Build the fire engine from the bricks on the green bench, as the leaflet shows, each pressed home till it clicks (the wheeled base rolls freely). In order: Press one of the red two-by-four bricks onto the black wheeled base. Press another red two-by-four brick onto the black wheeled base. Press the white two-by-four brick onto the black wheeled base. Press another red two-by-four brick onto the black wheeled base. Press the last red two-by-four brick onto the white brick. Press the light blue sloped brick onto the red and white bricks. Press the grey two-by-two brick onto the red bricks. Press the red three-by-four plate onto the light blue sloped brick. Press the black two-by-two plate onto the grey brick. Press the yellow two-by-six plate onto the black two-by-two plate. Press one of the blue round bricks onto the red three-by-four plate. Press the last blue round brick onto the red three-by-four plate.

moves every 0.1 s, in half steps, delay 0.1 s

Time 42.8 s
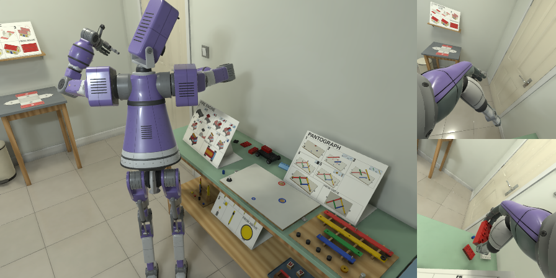C529 R471680722509598517466487593058t515509624i524582625m506582625r490542556e533614647 L363597702559565548567495426096t515512623i521394624m504394625r487393622e324625623

R576426477505514509500
R581436474508516509500
R590448470509516508500
R595458467509516508500
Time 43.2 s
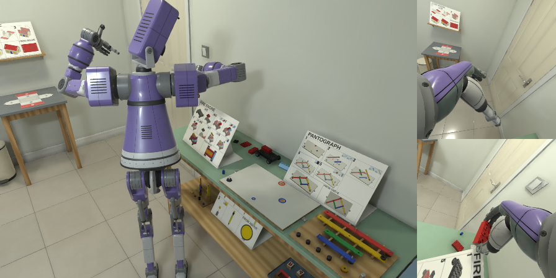C529 R489666716505597522478479595058t515509624i524582625m506582625r490542556e546610631 L363597702559565548567495426096t515512623i521394624m504394625r487393622e324625623

R597474461508516506500
R600484458506516505500
R598494457505514504500
R598504454506514502500
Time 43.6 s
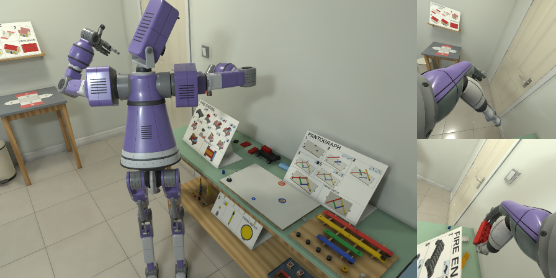C529 R510661707503596527490474596058t515509624i524582625m506582625r490542556e556611611 L363597702559565548567495426096t515512623i521394624m504394625r487393622e324625623

R595514451504512501500
R595520449503508500500
R593528447503506500500
R589532446501504498500e505504419
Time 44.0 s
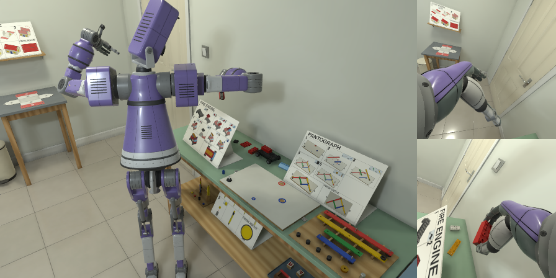C529 R530665696505595530496470595058t515509624i524582625m506582625r490542556e559611592 L363597702559565548567495426096t515512623i521394624m504394625r487393622e324625623

R583536447500502497500e500506428
R582540446498500496500
R581546443498498493500
R579544443498496493500
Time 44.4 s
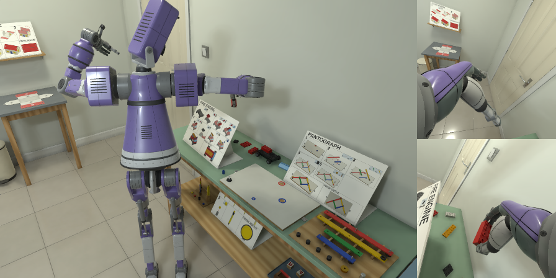C529 R548674684508595529495471596058t515509624i524582625m506582625r490542556e559611577 L363598702558565548567495426096t515512623i521394624m504394625r487393622e324625623

R574548442495492493500
R573552441494490492500e497444497
R568554440494488492500
R564556439492484491500e499452533
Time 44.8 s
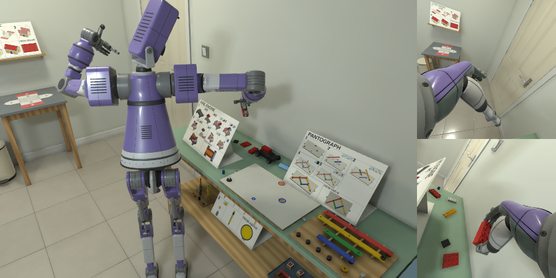C529 R562683673511596527488474596058t515509624i524582625m506582625r490542556e558604575 L363598702558565548567495426096t515512623i521394624m504394625r487393622e324625623

R561560439491480490500
R561564436488476490500
R558568436486474488500
R551570438485474490500
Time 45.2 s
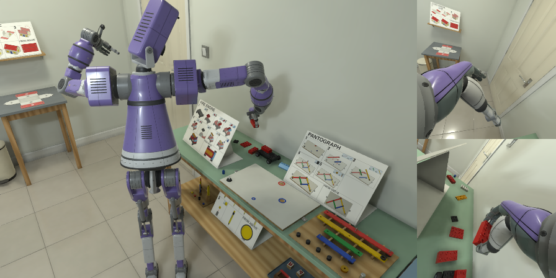C529 R577698657515597521469484594058t515509624i524582625m506582625r490542556e558598585 L363597702558565548567495426096t515512623i521394624m504394625r487393622e324625623

R545576439482470490500
R540580442484470492500
R530580455485474493500
R518574468488480495500
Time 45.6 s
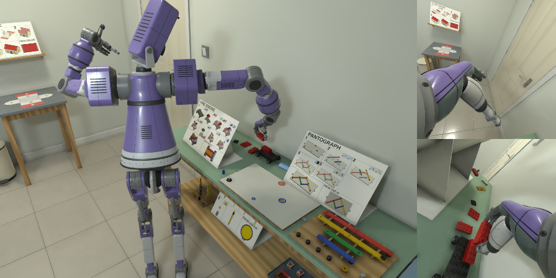C529 R586715645517598514449497586058t515509624i524582625m506582625r490542556e559609594 L363597702558565548567495426096t515512623i521394624m504394625r487393622e324625623

R510562482493488496500
R504542495
R501522498
R500508500
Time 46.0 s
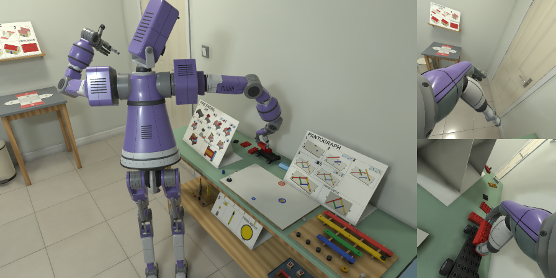C529 R587725643517598512444500583058t515509624i524582625m506582625r490542556e558618599 L363597702558565548567495426096t515512623i521394624m504394625r487393622e324625623

hold
hold
hold
R500500500500498500500
hold
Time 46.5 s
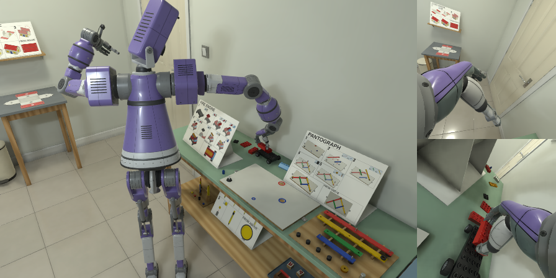C529 R587725643518598511444500583058t515509624i524582625m506582625r490542556e558618599 L363597702558565548567495426096t515512623i521394624m504394625r487393622e324625623

hold
hold
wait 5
R498512499
R498524499
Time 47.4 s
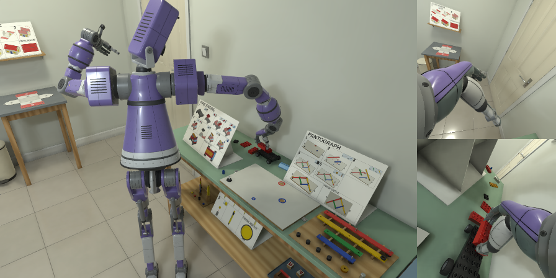C529 R587725643518598512444500583058t515509624i524582625m506582625r490542556e558619599 L363597702558565548567495426096t515512623i521394624m504394625r487393622e324625623

R498530499
R500526500
R502518501
R503508503
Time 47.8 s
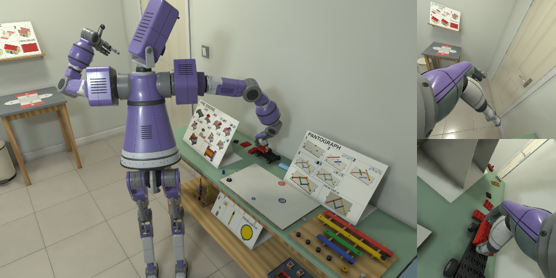C529 R587731642517598512444500583058t515509624i524582625m506582625r490542556e557624601 L363597702558565548567495426096t515512623i521394624m504394625r487393622e324625623

R502506501
R500506500
R498504499501498498500
R497504497500496500500
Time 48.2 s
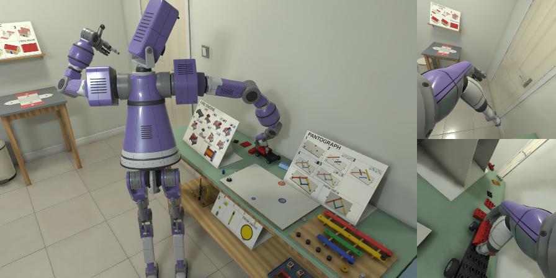C529 R587732643518598512444500583058t515509624i524582625m506582625r490542556e556625602 L362597702558565548567495426096t515512623i521394624m504394625r487393622e324625623

R500504500500496500500
hold
R499502502500504500500
R499504502500510500500
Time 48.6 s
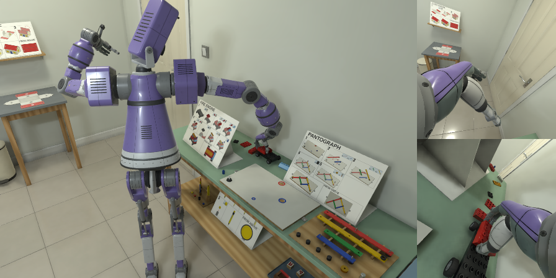C529 R587732643518598512442500582058t515509624i524582625m506582625r490542556e556625602 L362597702558565548567495426096t515512623i521394624m504394625r487393622e324625623

R500504500
R503504500500500500500
R502504501500496500500
R500504500
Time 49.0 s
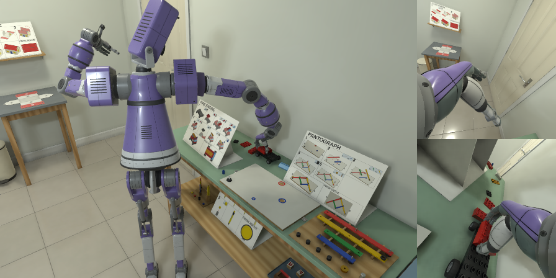C529 R587732643518598512445500583058t515509624i524582625m506582625r490542556e556625601 L362597702558565548567495426096t515512623i521394624m504394625r487393622e324625623

R500504500500498500500
hold
hold
hold
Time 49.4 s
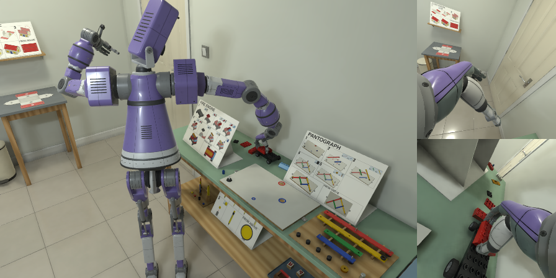C529 R587732643518598512444500583058t515509624i524582625m506582625r490542556e556625602 L362597702558565548567495426096t515512623i521394624m504394625r487393622e324625623

hold
R500498500
R500492500
R500494500500498500500
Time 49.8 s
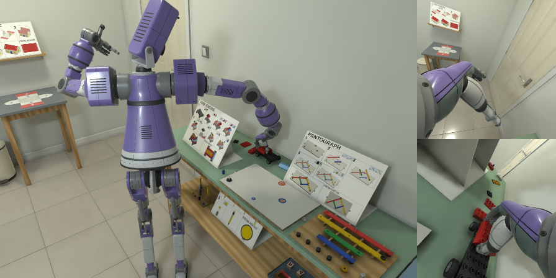C529 R587732643518598512444500583058t515509624i524582625m506582625r490542556e557624601 L363597702558565548567495426096t515512623i521394624m504394625r487393622e324625623

hold
R499500502
R499502502
R500504500
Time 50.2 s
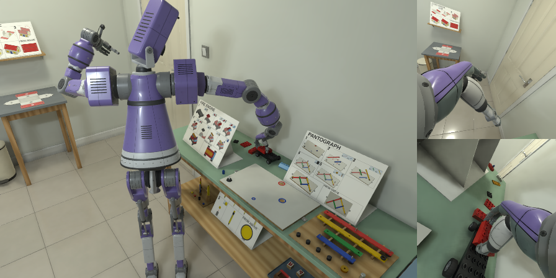C529 R587731643518598512443500582058t515509624i524582625m506582625r490542556e557624601 L363597702558565548567495426096t515512623i521394624m504394625r487393622e324625623

R500506500
R498504499500498500500
R497504497499496502500
R500504500499496502500
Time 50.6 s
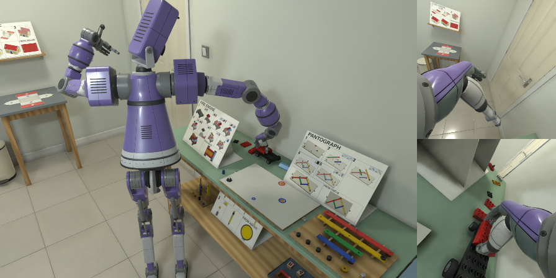C529 R587732643518598512442500582058t515509624i524582625m506582625r490542556e556625602 L362597702558565548567495426096t515512623i521394624m504394625r487393622e324625623

R503502503
R502504501500506500500
R500504500500510500500
hold
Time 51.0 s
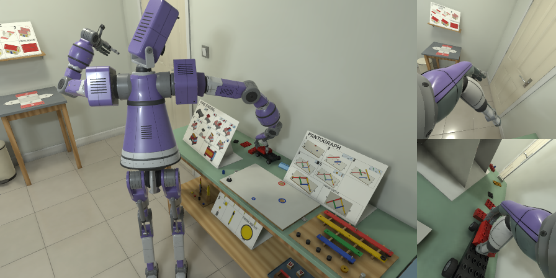C529 R587732643518598512443500582058t515509624i524582625m506582625r490542556e556625602 L362597702558565548567495426096t515512623i521394624m504394625r487393622e324625623

R502504501
R502504501500498500500
R500504500500496500500
hold
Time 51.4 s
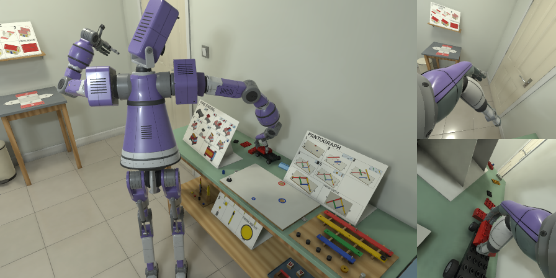C529 R587732643518598511444501583058t515509624i524582625m507582625r490542556e556625602 L362597702558565548567495426096t515512623i521394624m504394625r487393622e324625623

hold
hold
hold
hold
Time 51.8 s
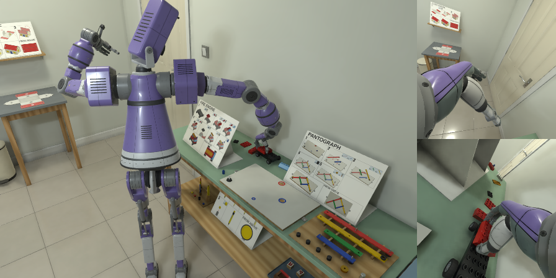C529 R587732643518598511443501582058t515509624i524582625m506582625r490542556e556625602 L362597702558565548567495426096t515512623i521394624m504394625r487393622e324625623

R500498500
R500494500
R501494498
R501498498502502501500
hold
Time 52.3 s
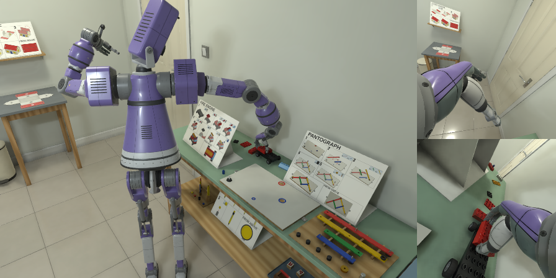C529 R587731643518598512443501582058t515509624i524582625m506582625r490542556e557624601 L363597702558565548567495426096t515512623i521394624m504394625r487393622e324625623

R500502500
R501504498
R500506497
R498506499500498500500
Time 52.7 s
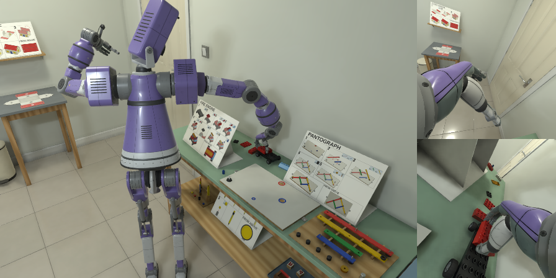C529 R587732643517598512444500583058t515509624i524582625m506582625r490542556e557625601 L363597702558565548567495426096t515512623i521394624m504394625r487393622e324625623

R497504497500496500500
R498502499498496499500
R502502501
R502502501500506500500
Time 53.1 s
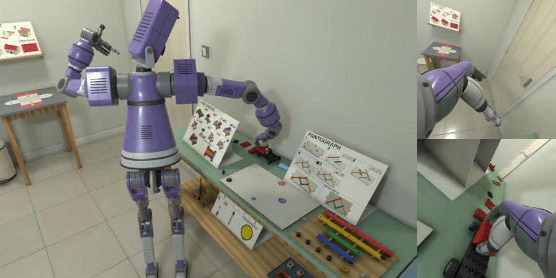C529 R587732642518598512442501582058t515509625i524582625m506582625r490542556e556625602 L363597702558565548567495426096t515512623i521394624m504394625r487393622e324625623

R500502500500512500500
hold
R502502501500500500500
R502502501500496500500
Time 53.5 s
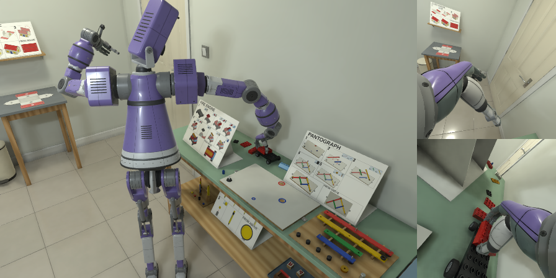C529 R587732642518598511446500584058t515509624i524582625m507582625r490542556e557625601 L362597702558565548567495426096t515512623i521394624m504394625r487393622e324625623

R502504501500496500500
hold
hold
hold
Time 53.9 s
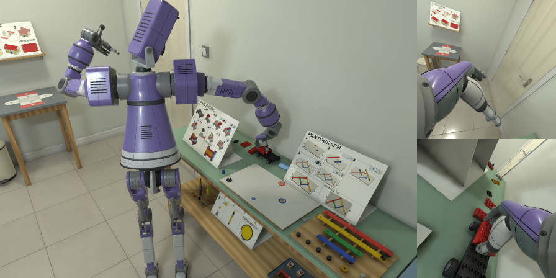C529 R587732643518598511445500583058t516509625i524582625m506582625r490542556e556625601 L362597702558565548567495426096t515512623i521394624m504394625r487393622e324625623

hold
hold
R501510498t502541490i499481498m499480495
R500516497t503547486i498477497m499477493r500501500
R501520496t503549485i498475496m499475492
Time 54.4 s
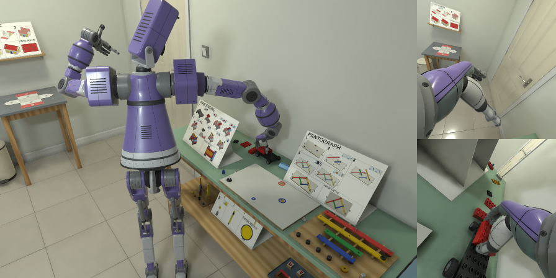C529 R587732642518598512445500583058t516509624i524582625m506582625r490542556e556625601 L362597702558565548567495426096t515512623i521394624m504394625r487393622e324625623

R501524496
R501528496t504549485i498475495m500476493
R500528497
R500528497
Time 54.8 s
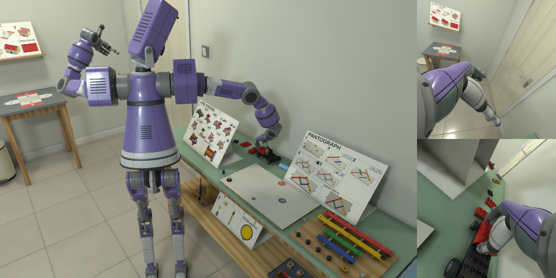C529 R587733642518598512445500583057t515510624i523582625m506581625r490543556e556627602 L362597702559565548567495426096t515512623i521394624m504394625r487393622e324625623

R498528499499498502500
hold
hold
hold
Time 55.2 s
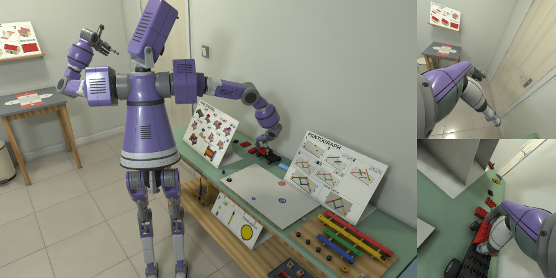C529 R587733641518598513445500583057t514509624i523581625m506581624r490543556e556628602 L362598702559565548567495426096t515512623i521394624m504394625r487393622e324625623

R499512502t503538491i499482497m500482496
R497500503t501514499i500494500m500494499
R499498504t500499500i500501500m500501500
Rt500499500i500501500m500501500
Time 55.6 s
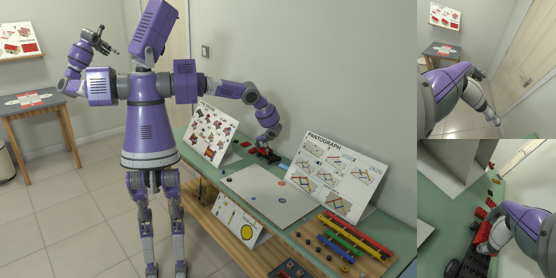C529 R587733642518598512445500583059t515508624i524582625m506582625r490543556e556626602 L363598702558565548567495426096t515512623i521394624m504394625r487393622e324625623

Rt500499500i500502500m500501500
Rt500499500i500502500m500502500
R500500500t500496499i500505500m500506500r500499501
Rt500493499i500509500m500510500r500498505
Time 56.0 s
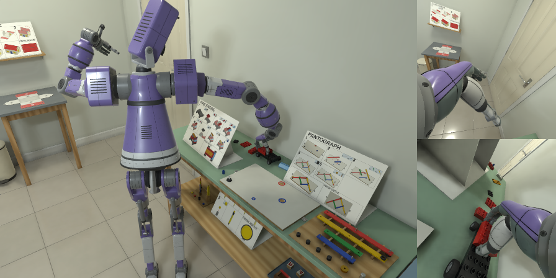C529 R587733642518598512444500583064t515505624i523584625m506584625r490543556e556626602 L363597702558565548567495426096t515512623i521394624m504394625r487393622e324625623

Rt500496500i500506500m500507500r500497507
Rt500499501m500502501r500498506
Rt500502501r500499504
Rr500500503
